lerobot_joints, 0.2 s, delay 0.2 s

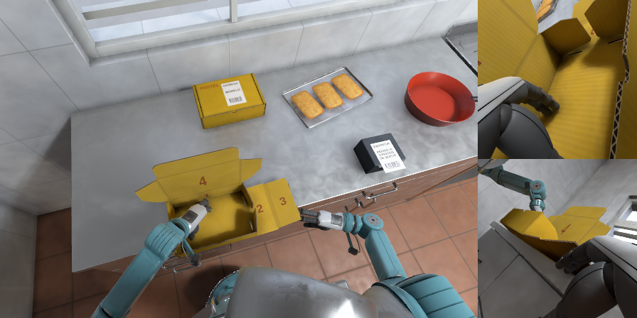R joints -13 22 11 76 118 -80 -115, 298 -239 859, 35 69 -64, 28 57 77, 91, tips 15 -4 125, 21 100 126, 4 104 126. L joints 14 33 -41 121 26 -67 10, 367 100 916, 2 -1 -100, -75 66 -2, 90, tips 15 6 124, 21 -98 125, 4 -100 125. Torso joints 420. Base. Camera 147 39 1777, 43 -13 -89, -26 -97 1
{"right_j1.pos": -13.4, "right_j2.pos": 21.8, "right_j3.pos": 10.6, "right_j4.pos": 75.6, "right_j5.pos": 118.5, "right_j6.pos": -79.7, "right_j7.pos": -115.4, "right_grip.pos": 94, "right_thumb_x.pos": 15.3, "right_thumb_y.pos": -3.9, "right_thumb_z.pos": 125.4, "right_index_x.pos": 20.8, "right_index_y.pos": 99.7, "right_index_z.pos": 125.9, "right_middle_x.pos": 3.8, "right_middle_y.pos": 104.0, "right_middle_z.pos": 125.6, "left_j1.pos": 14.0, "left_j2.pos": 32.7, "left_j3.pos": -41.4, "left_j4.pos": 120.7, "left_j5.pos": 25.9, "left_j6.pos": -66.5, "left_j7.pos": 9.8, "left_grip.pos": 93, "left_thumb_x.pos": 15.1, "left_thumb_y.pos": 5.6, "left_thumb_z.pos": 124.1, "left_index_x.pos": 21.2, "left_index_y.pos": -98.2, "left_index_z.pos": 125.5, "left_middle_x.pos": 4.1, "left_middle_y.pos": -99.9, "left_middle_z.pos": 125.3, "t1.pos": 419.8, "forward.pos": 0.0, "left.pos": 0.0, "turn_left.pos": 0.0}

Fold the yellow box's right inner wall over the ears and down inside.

{"right_j1.pos": -4.8, "right_j2.pos": 26.9, "right_j3.pos": 4.0, "right_j4.pos": 82.1, "right_j5.pos": 118.6, "right_j6.pos": -87.7, "right_j7.pos": -103.2, "right_grip.pos": 49, "right_thumb_x.pos": 16.3, "right_thumb_y.pos": 26.4, "right_thumb_z.pos": 125.8, "right_index_x.pos": 20.8, "right_index_y.pos": 81.1, "right_index_z.pos": 128.6, "right_middle_x.pos": 3.9, "right_middle_y.pos": 93.3, "right_middle_z.pos": 125.7, "left_j1.pos": 12.9, "left_j2.pos": 32.8, "left_j3.pos": -41.8, "left_j4.pos": 118.7, "left_j5.pos": 25.6, "left_j6.pos": -64.7, "left_j7.pos": 9.4, "left_grip.pos": 92, "left_thumb_x.pos": 18.1, "left_thumb_y.pos": 4.3, "left_thumb_z.pos": 124.3, "left_index_x.pos": 21.2, "left_index_y.pos": -98.1, "left_index_z.pos": 125.5, "left_middle_x.pos": 4.1, "left_middle_y.pos": -100.9, "left_middle_z.pos": 126.3, "t1.pos": 419.0, "forward.pos": 0.1, "left.pos": 0.0, "turn_left.pos": 0.0}
